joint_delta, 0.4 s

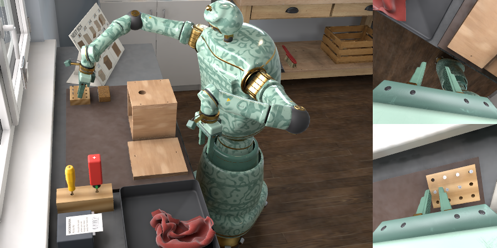R joints 118 43 -119 76 113 -73 71, 665 -343 70, 28 -7 -96, -30 -95 -2, 20. L joints 144 73 -116 122 145 -117 86, 419 343 186, 0 0 -100, 0 -100 0, 44. Torso joints 217. Base. Camera 1152 1381 1215, -42 -68 -59, -87 49 6

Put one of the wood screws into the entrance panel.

R493500500501493507500500
